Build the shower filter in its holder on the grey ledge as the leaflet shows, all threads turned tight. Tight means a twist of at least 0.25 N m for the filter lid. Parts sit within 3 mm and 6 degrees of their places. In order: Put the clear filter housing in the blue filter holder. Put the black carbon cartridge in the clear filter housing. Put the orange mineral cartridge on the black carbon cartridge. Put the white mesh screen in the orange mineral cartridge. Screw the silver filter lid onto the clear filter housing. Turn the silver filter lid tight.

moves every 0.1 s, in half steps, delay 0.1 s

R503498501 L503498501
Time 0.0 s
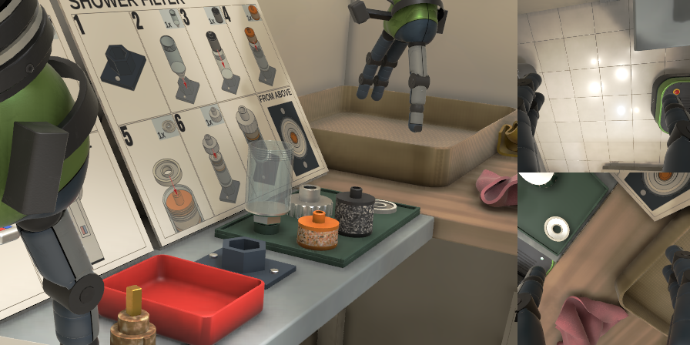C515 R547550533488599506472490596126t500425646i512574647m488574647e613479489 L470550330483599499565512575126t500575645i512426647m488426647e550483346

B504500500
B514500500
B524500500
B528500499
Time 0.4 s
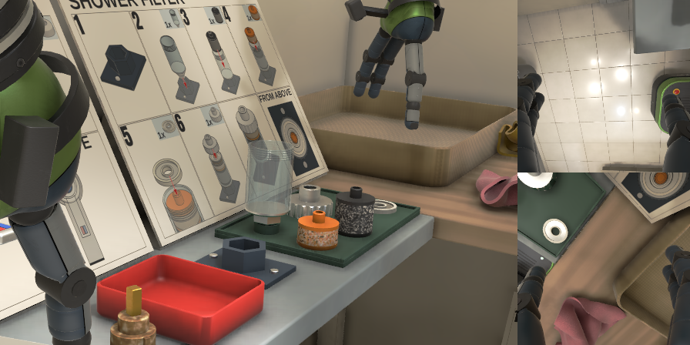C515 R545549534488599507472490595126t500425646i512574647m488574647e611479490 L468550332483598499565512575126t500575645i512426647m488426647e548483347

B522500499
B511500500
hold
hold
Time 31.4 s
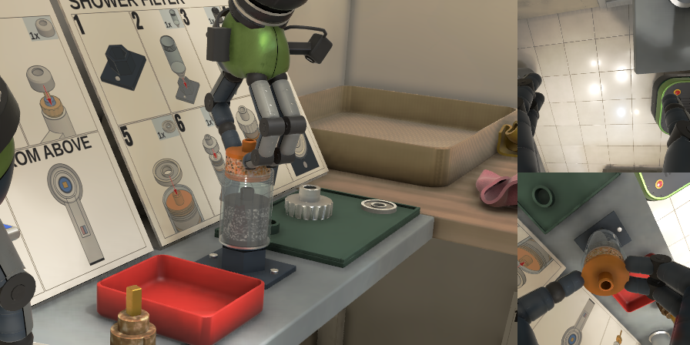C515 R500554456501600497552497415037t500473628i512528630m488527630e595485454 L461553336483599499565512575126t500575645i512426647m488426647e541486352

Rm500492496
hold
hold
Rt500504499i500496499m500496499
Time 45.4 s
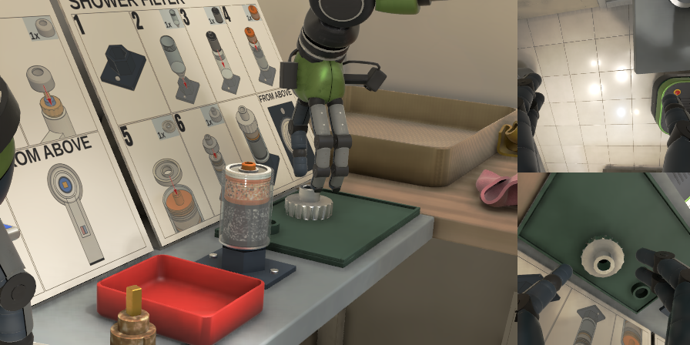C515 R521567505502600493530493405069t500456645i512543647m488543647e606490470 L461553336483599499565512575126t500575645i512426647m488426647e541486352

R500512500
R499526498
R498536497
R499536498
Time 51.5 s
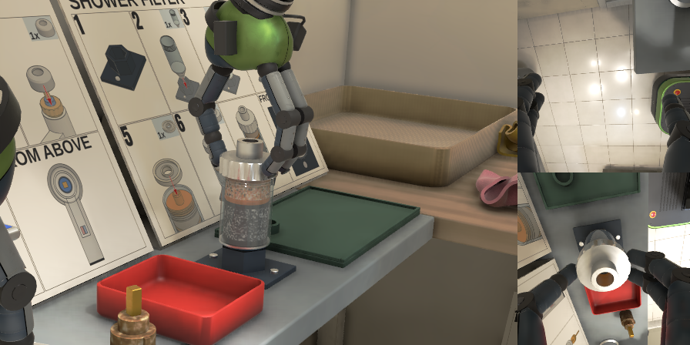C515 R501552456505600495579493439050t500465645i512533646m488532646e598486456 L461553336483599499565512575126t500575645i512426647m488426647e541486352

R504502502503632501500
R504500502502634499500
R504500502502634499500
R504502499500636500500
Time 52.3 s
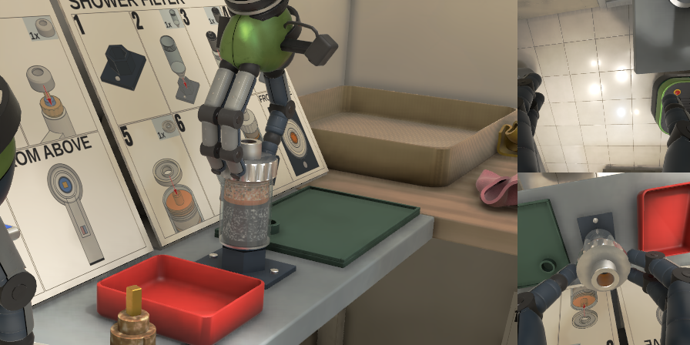C515 R501552456494600495438493422050t500465644i512532646m488532646e576470454 L461553336483599499565512575126t500575645i512426647m488426647e541486352

R504500499499634498500
R504500499497634499500
R506500498497636499500
R506502501497636499500
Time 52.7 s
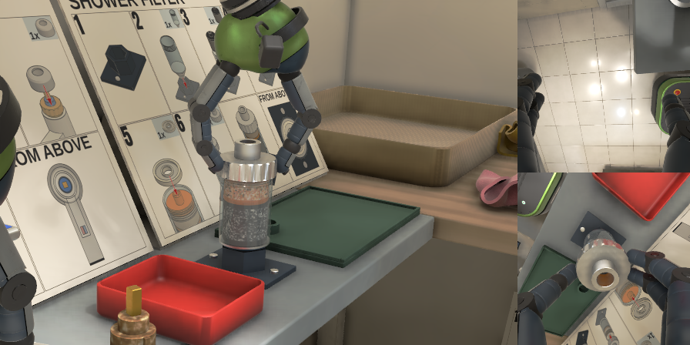C515 R501552456493600501401493490050t500465644i512532646m488532646e567461457 L461553336483599499565512575126t500575645i512426647m488426647e541486352

R506502501498634501500
R504502499498634501500
R504502499497634502500
R504502499497636502500
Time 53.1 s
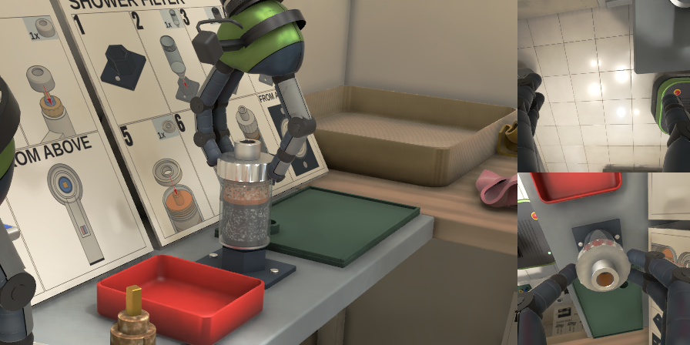C515 R501552456495600506424493565050t500465644i512532646m488532646e572467462 L461553336483599499565512575126t500575645i512426647m488426647e541486352

R504502499497636502500
R504502499499636503500
R504502499499634503500
R503502501499634503500
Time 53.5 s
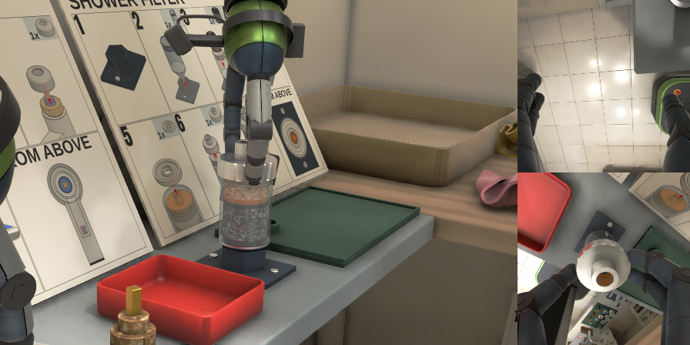C515 R501552456500600507494493600050t500465645i512532646m488532646e585478464 L461553336483599499565512575126t500575645i512426647m488426647e541486352

R502502499499634503500
R503502501499634503500
R503502501499632503500
R503502501499616503500
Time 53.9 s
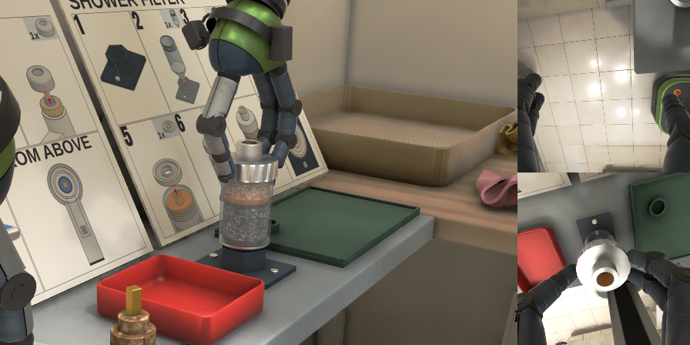C515 R501552456506600505568492573050t500465645i512532646m488532646e596486462 L461553336483599499565512575126t500575645i512426647m488426647e541486352

R502502499499596503500
R502500499501560502500
R502500499501530502500
hold
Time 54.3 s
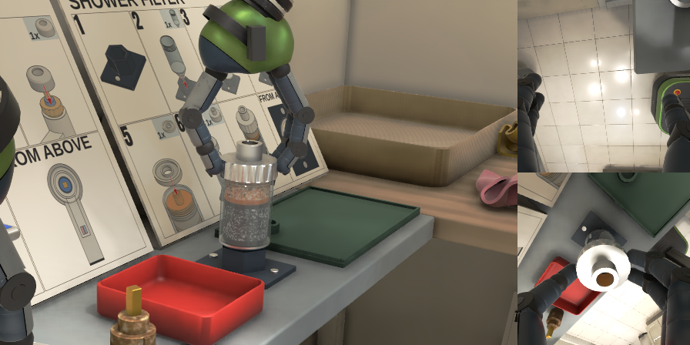C515 R501552456507600501597493522050t500465645i512533646m488532646e601488460 L461553336483599499565512575126t500575645i512426647m488426647e541486352

hold
R503500501
Rt500517497i500486497m500487497
Rt500506499i500495499m500495499
Rt500499500i500501500m500501500
Rt500498500i500502500m500502500
Rt500497500i500503500m500503500
hold
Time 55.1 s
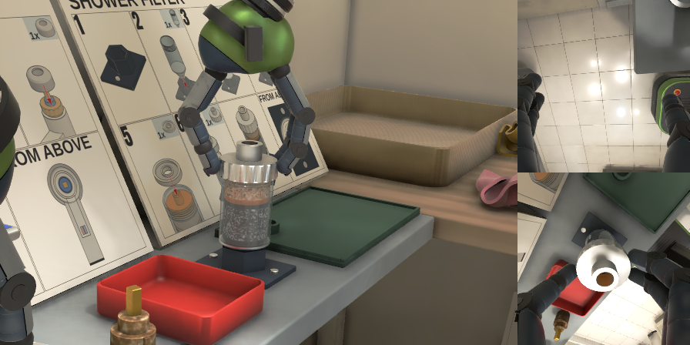C515 R501552456507600501598493518054t500463645i512535646m488534646e601488460 L461553336483599499565512575126t500575645i512426647m488426647e541486352

hold
Ri500502500m500503500
R503498501501496502500
R503498501500474500500t500500501
R503498501500446500500
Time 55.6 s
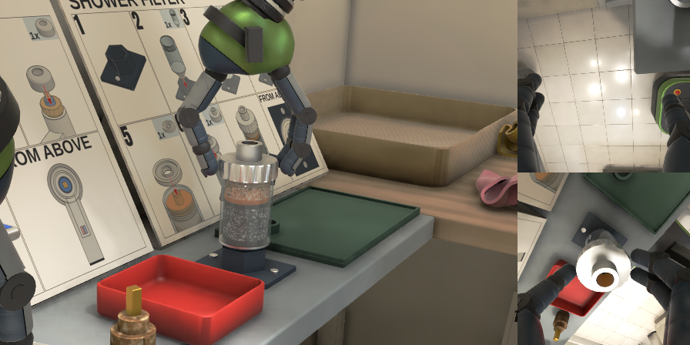C515 R501552456506600501598493520059t500461645i512537646m488537646e601488460 L461553336483599499565512575126t500575645i512426647m488426647e541486352

R503498501502412499500
R503500501502390499500
R503498501500376500500
R503496501499372498500
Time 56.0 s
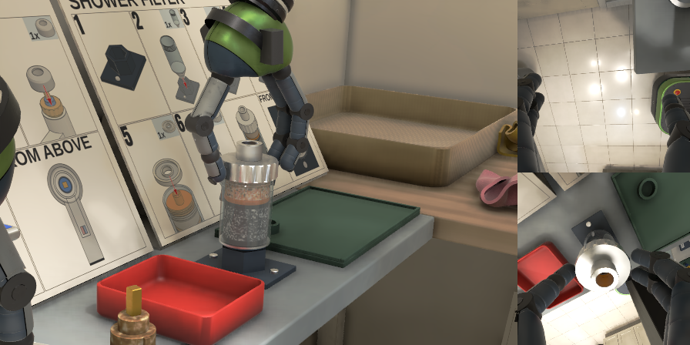C515 R501553456506600506575492566059t500461645i512538646m488538646e598487461 L461553336483599499565512575126t500575645i512426647m488426647e541486352

R502496499499370498500
R503498501500370500500
R503498501498368501500
R506498501499368498500
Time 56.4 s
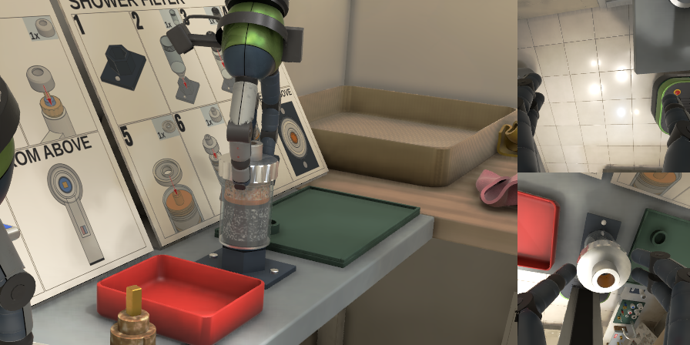C515 R501553456500600509507491599059t500461646i512538646m488538646e589481463 L461553336483599499565512575126t500575645i512426647m488426647e541486352

R506496501499370498500
R504496499499370498500
R504496502499370498500
R504496502501370497500
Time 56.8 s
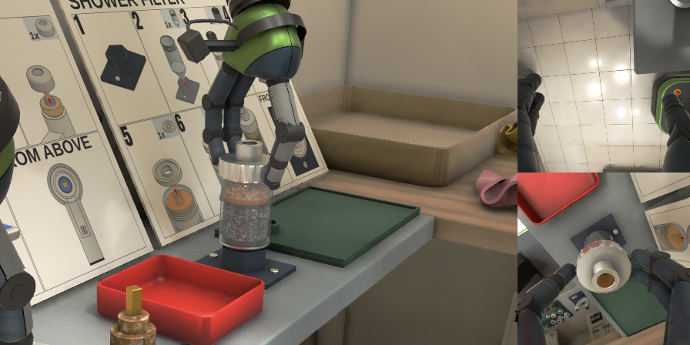C515 R501553456494600506434491575059t500461646i512538646m488538646e578473463 L461553336483599499565512575126t500575645i512426647m488426647e541486352

R504496502502370499500
R504496499502370499500
R506496501500370500500
R506496501500370500500
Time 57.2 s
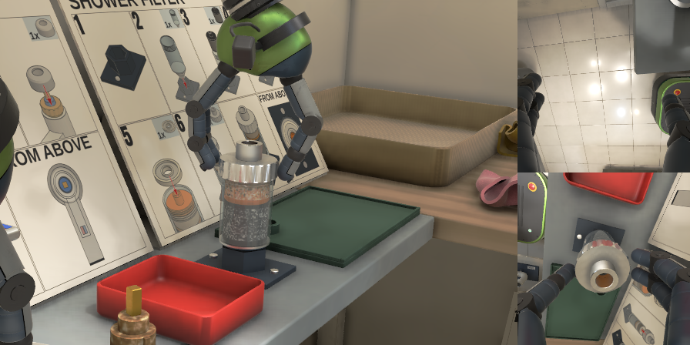C515 R501553456492600501401492506060t500461646i512538646m488538646e569464459 L461553336483599499565512575126t500575645i512426647m488426647e541486352

R504496502500370500500
R503498501502370499500
R503498501502370499500
R503500501503370501500
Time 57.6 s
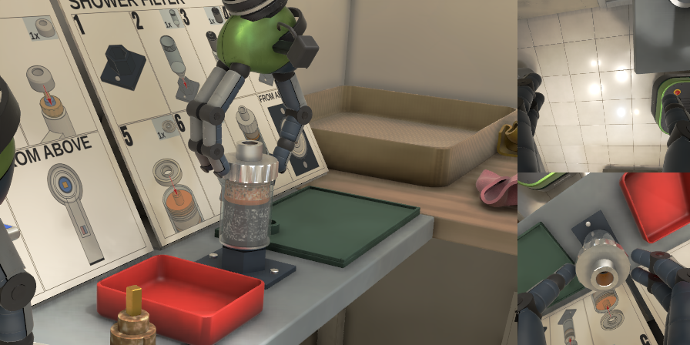C515 R501552456494600494425491434060t500461646i512538646m488538646e573467455 L461553336483599499565512575126t500575645i512426647m488426647e541486352

R503498501503370501500
R504498499501370502500
R504498499501370502500
R503498501501370502500
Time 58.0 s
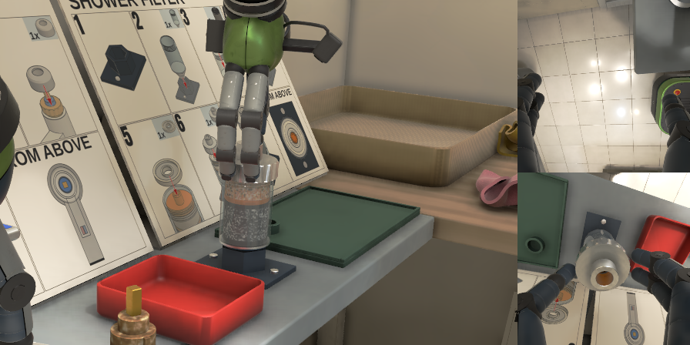C515 R500552456500600492494492401060t500461646i512538646m488538646e583477453 L461553336483599499565512575126t500575645i512426647m488426647e541486352

R503498501501370502500
R503498501501370502500
R504500499501370502500
R503500501501374502500
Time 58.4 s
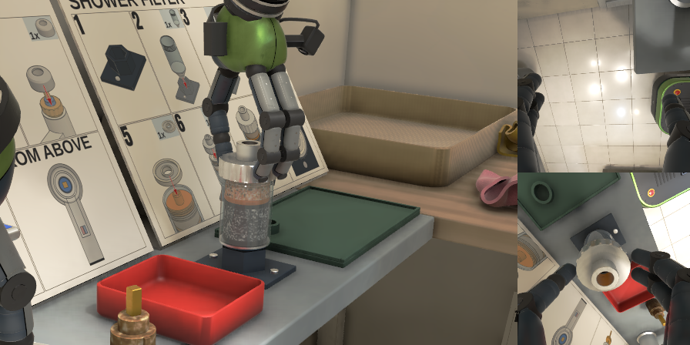C515 R501552456506600494566492426060t500461646i512538646m488538646e594484455 L461553336483599499565512575126t500575645i512426647m488426647e541486352

R503498501499388503500
R500498500499410503500
R501498502498442501500
hold
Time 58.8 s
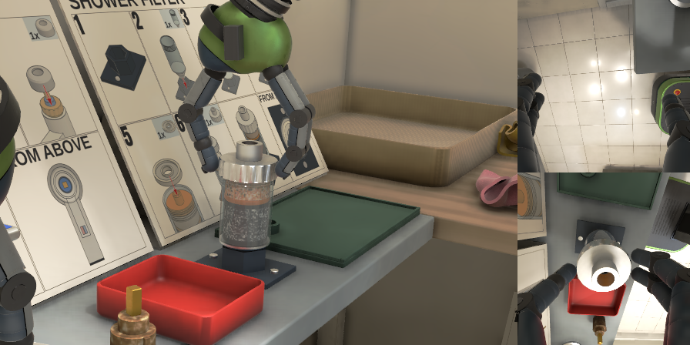C515 R500552456508600499598492480060t500461646i512538646m488538646e600488458 L461553336483599499565512575126t500575645i512426647m488426647e541486352

hold
hold
hold
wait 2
R506498501
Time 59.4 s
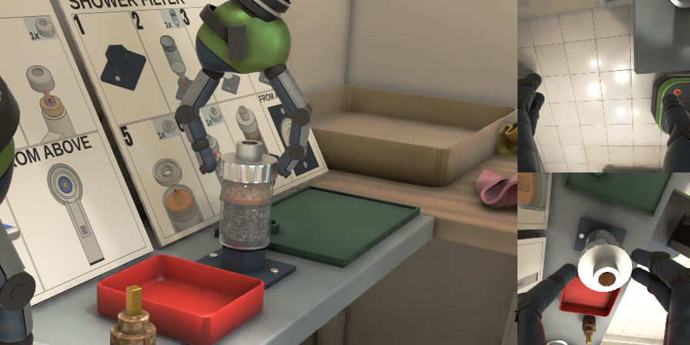C515 R500552456508600499599492487060t500461646i512538646m488538646e600488458 L461553336483599499565512575126t500575645i512426647m488426647e541486352

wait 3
Rt500504500i500496500m500496500
Rt500505500i500495500m500495500
Rt500505500m500495500
Rt500499500i500500501m500495500
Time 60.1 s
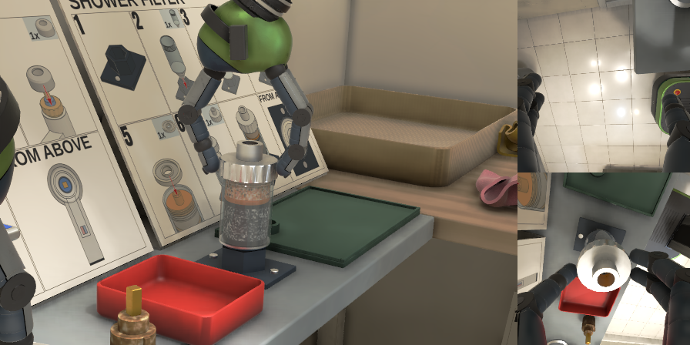C515 R501552456508600499599492487055t500463646i512535646m488536646e600488458 L461553336483599499565512575126t500575645i512426647m488426647e541486352

Rt500508498i500495499m500495499
Rt500517496i500488498m500489498
R503500501500504500500t500524493i500483496m500484496
R503500501500526500500t500522494
R504500502500554500500t500522494i500482496m500482496
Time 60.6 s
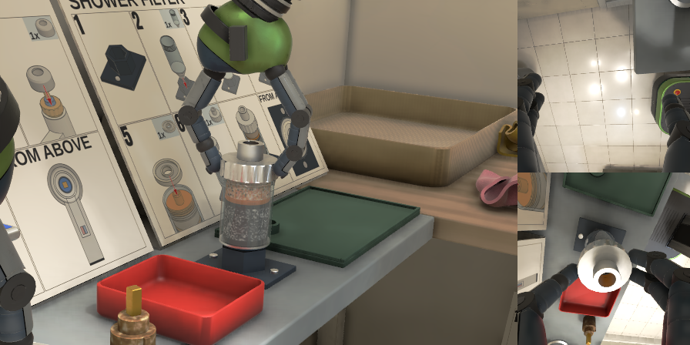C515 R501552456508600499599492486051t500466644i512534646m488534646e600488458 L461553336483599499565512575126t500575645i512426647m488426647e541486352

R504500502500586500500
R504500502500610500500
R504500502503624501500
R504500502503630501500
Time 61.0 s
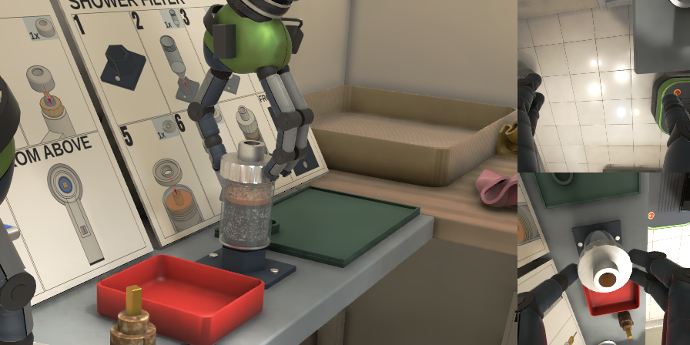C515 R501553456506600494578491439050t500466644i512534646m488534646e598487457 L461553336483599499565512575126t500575645i512426647m488426647e541486352

R504500502502632499500
R504500502500632500500
R504500502500630500500
R506500501502630499500
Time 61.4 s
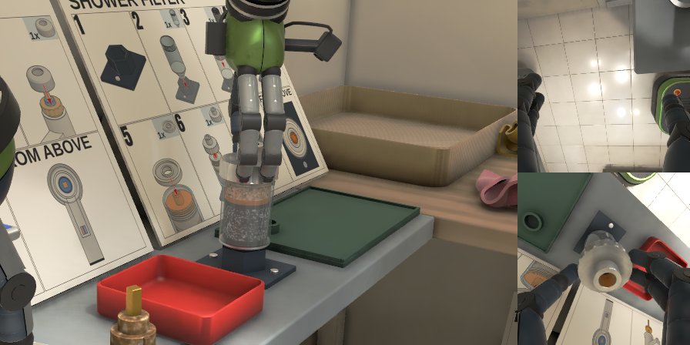C515 R501553456500600492512492401050t500466644i512534646m488534646e589481454 L461553336483599499565512575126t500575645i512426647m488426647e541486352

R504498499501630497500
R504498499499630498500
R504498499499630498500
R506498501500630500500
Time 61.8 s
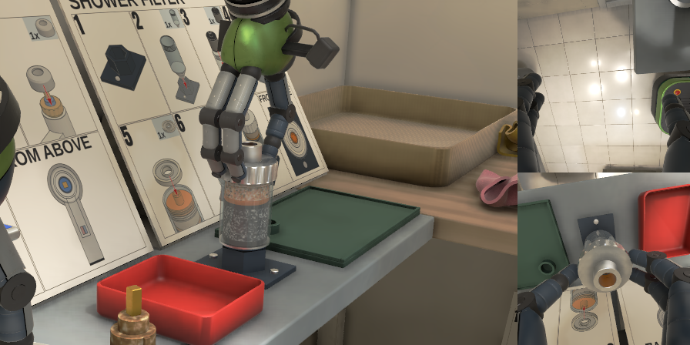C515 R501553456494600494439492422050t500466644i512534646m488534646e577472454 L461553336483599499565512575126t500575645i512426647m488426647e541486352

R504498499499630498500
R504498499499632498500
R504498499497632499500
R504498499498632501500
